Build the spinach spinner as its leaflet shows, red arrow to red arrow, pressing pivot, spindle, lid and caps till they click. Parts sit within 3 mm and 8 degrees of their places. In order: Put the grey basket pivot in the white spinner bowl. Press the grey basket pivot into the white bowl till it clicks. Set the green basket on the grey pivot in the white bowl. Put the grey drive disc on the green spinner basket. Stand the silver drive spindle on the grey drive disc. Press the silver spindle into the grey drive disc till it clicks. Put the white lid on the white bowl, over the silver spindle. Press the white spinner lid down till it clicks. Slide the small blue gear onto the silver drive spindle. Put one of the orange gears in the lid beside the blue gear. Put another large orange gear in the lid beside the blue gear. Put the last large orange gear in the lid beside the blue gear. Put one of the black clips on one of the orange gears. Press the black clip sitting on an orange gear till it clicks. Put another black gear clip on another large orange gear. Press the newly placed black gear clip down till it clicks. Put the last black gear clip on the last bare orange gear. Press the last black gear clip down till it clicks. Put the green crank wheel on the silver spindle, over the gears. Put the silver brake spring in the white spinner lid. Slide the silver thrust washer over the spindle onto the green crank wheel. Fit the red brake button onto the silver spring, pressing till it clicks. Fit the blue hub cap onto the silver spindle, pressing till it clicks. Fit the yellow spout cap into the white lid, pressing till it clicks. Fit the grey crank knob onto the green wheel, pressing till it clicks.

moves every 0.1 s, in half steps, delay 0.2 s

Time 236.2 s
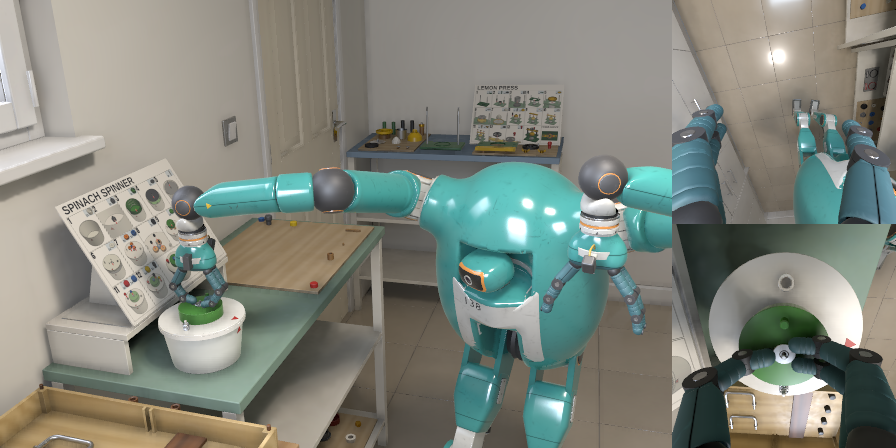C519 R420662590500600500597500477014t500483629i512512631m488515630e494598582 L600636508500600500416500555126t500575645i512426647m488426647e671599509

Rt500497500i500503500m500503500
Rt500495500i500505500m500505500
Rt500497500
Rt500499500i500504501m500504501
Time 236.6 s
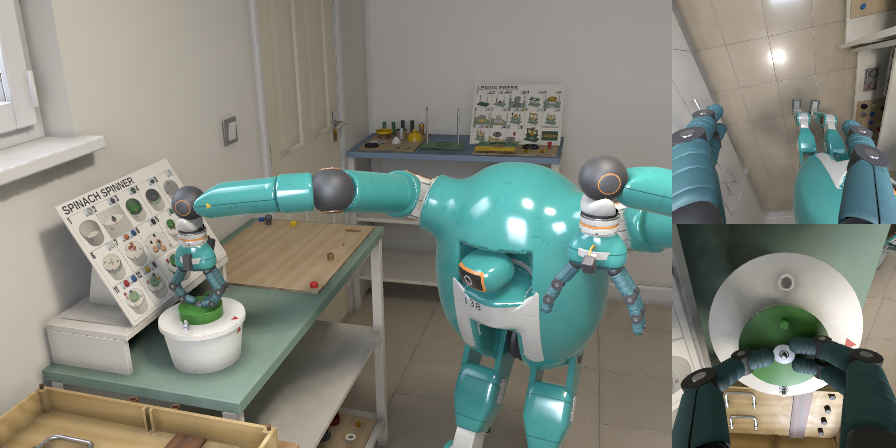C519 R420662590500600500597500477016t500481630i512513630m488516630e493598582 L600636508500600500416500555126t500575645i512426647m488426647e671599509

hold
hold
Ri500502501
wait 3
R506480511t500498500i500507501m500504501
R514464528500502500500m500505501e508468506
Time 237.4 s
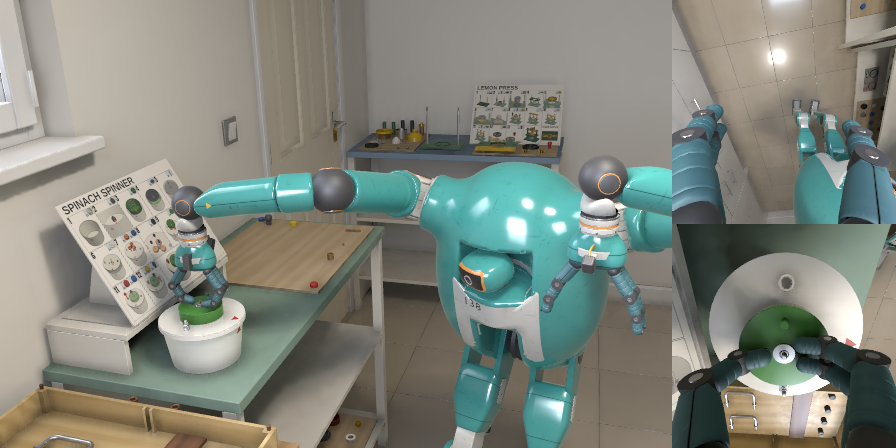C519 R420662590500600500597500477023t500479629i512517630m488520630e493598582 L600636508500600500416500555126t500575645i512426647m488426647e671599509

R526464555500506500500i500504500m500502500e517460505
R539480580500508500500i500500499m500499499e518464504
R547494593500508500500i500498499
R551506599503508499500
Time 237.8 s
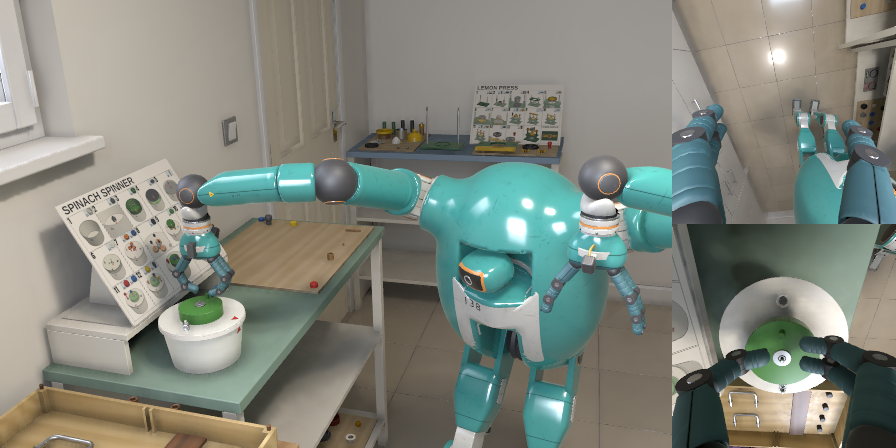C519 R423656596500600500597500475029t500477629i512523631m488523631e496592583 L600636508500600500416500555126t500575645i512426647m488426647e671599509

R554516596503508499500
R556524592501508498500
R560532587501508498500t500501500
R564538583503508499500e494488513
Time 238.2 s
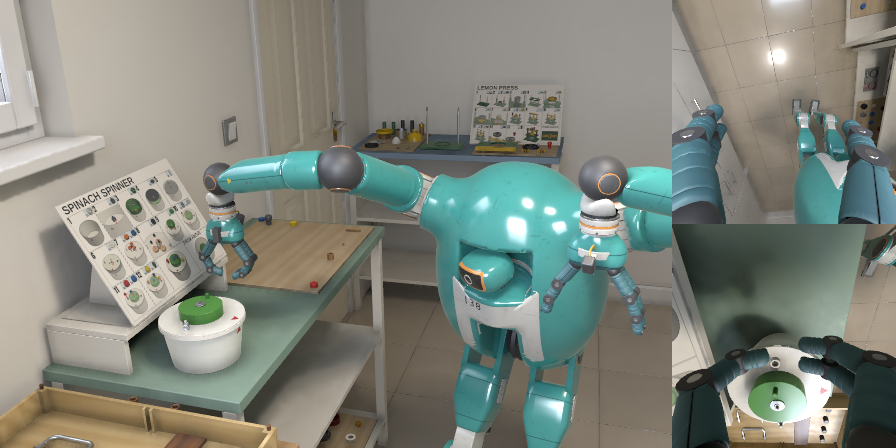C519 R434657617500600500595500469028t500477629i512522631m488522630e499587583 L600636508500600500416500555126t500575645i512426647m488426647e671599509

R567540577503508499500e492488514
R570542574501508498500e485494515
R572540575501510498500
R571540577503510499500
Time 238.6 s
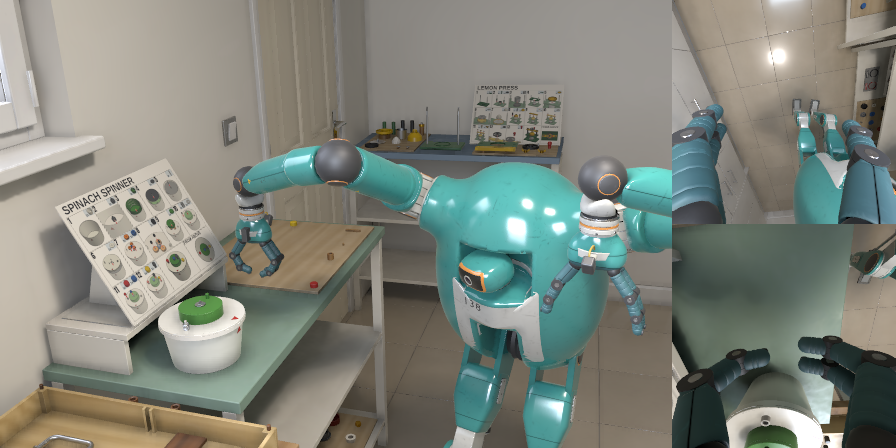C519 R447665635500600500593500463027t500477630i512522630m488522630e497584586 L600636508500600500416500555126t500575645i512426647m488426647e671599509

R568536580503508499500
R567534582501508498500
R562534582501508498500
R556534577501508498500
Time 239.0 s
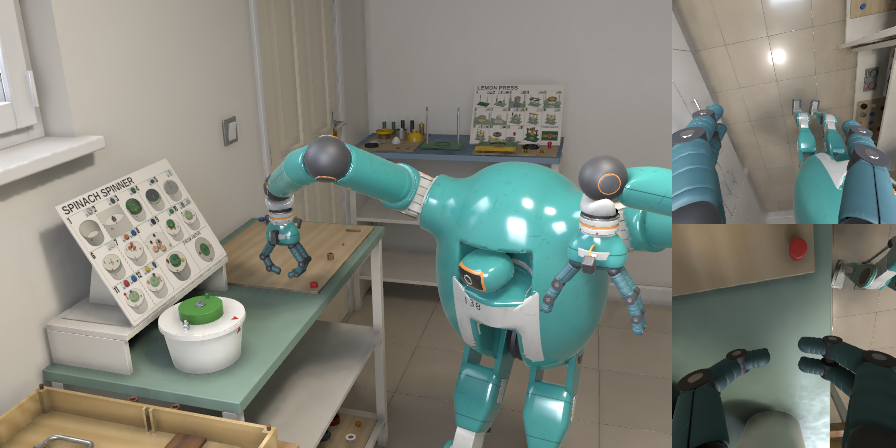C519 R461672650500600500591500458027t500478630i512522630m488522630e491583592 L600636508500600500416500555126t500575645i512426647m488426647e671599509

R545534561503506499500
R532530542502504501500
R516516522
hold
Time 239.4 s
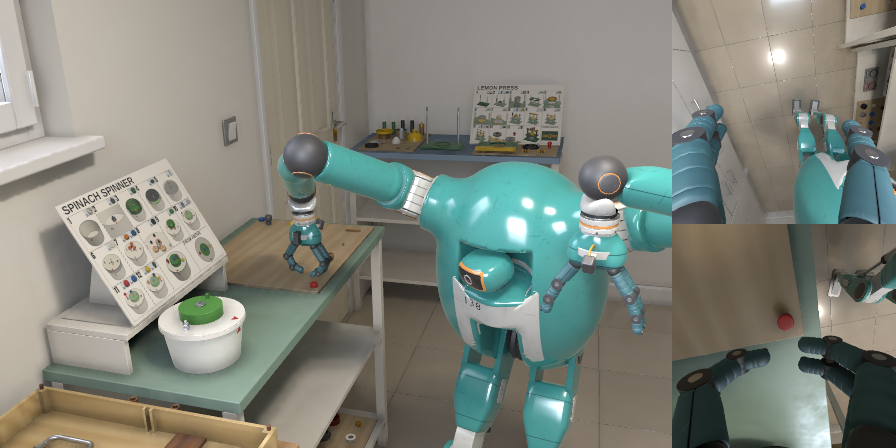C519 R473680667500600500588500452027t500478630i512522630m488522630e480585605 L600636508500600500416500555126t500575645i512426647m488426647e671599509

R500500500
hold
R500502500
R500518500e493504510
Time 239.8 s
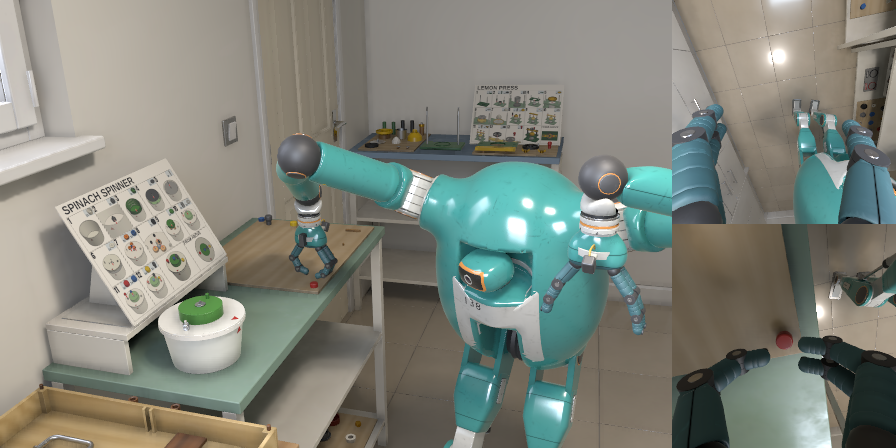C519 R476683671500600500587500451027t500478630i512522630m488522630e477586608 L600636508500600500416500555126t500575645i512426647m488426647e671599509

R502534501e486508516
R502536501e485514515
R502532501e486512516
R500518500
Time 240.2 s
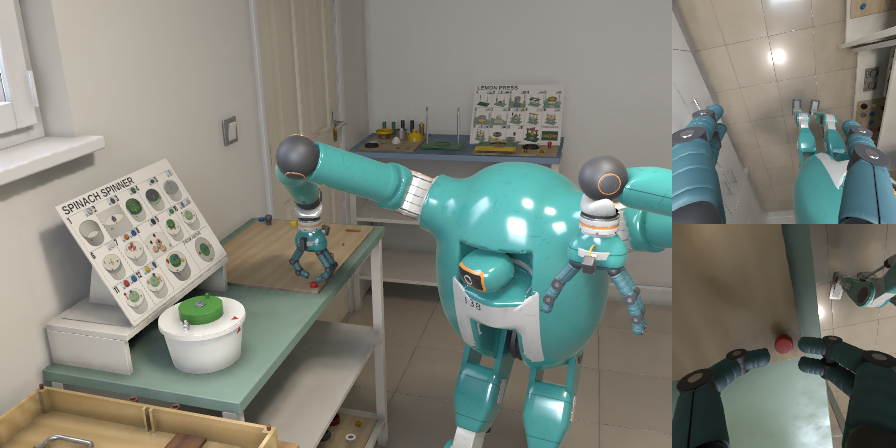C519 R476687671500600500587500451027t500478630i512522630m488522630e476587610 L600636508500600500416500555126t500575645i512426647m488426647e671599509

R500506500
hold
Rt500504500i500495500m500495500
hold
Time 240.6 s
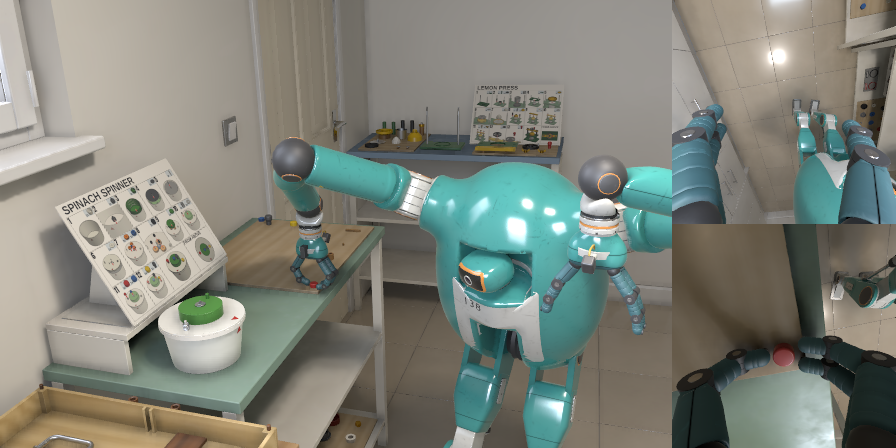C519 R476691672499600500587501452027t500478630i512522630m488522630e474588612 L600636508500600500416500555126t500575645i512426647m488426647e671599509

Rt500504500i500495500
Rt500503500i500495500m500495500
Rt500503500i500495500m500495500
Rt500503500i500495500m500495500
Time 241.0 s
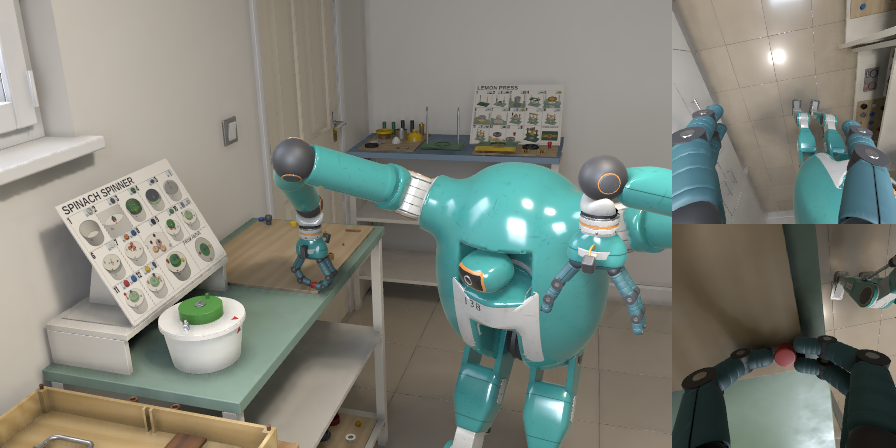C519 R476691672499600500587501451019t500481630i512517630m488517630e474588612 L600636508500600500416500555126t500575645i512426647m488426647e671599509

Rt500500499i500500499m500500499
Rt500502497i500498498m500498498
Rt500505496i500496497m500496497
R500500500
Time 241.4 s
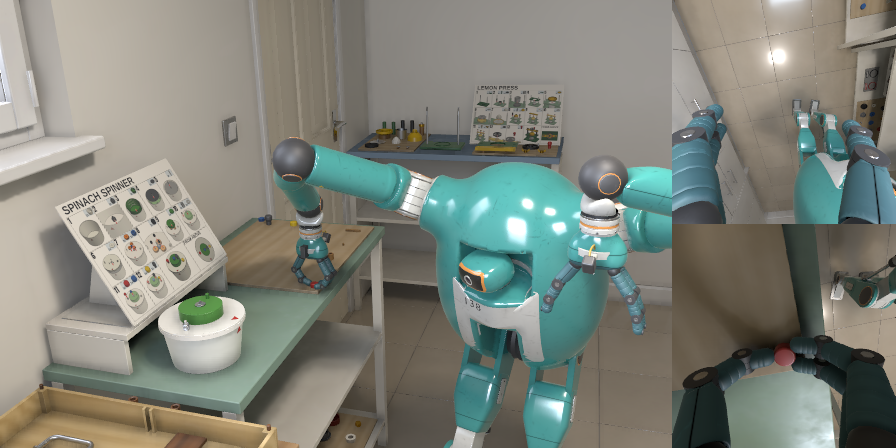C519 R477691672499600500587501451015t500482630i512514631m488515631e474588612 L600636508500600500416500555126t500575645i512426647m488426647e671599509

Rt500506498i500495498m500495498
hold
Rm500494498
hold
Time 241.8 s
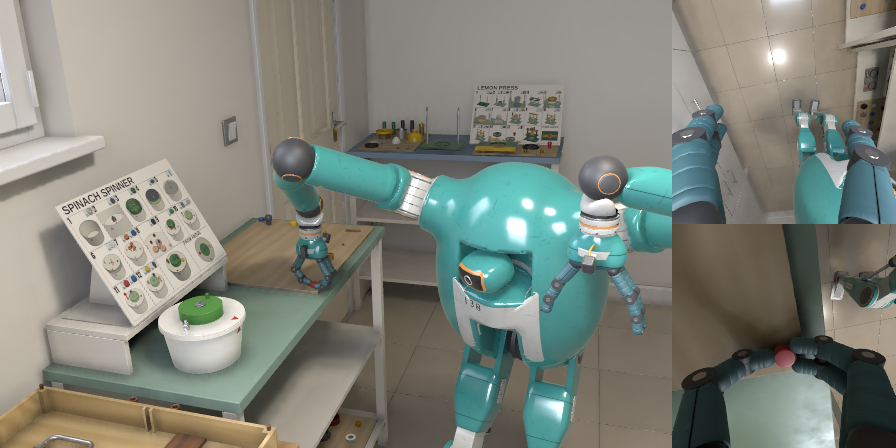C519 R476691672499600500587501451014t500483628i512514630m488515630e474588612 L600636508500600500416500555126t500575645i512426647m488426647e671599509

Rt500505498
R499490497
R494474493
R485458478
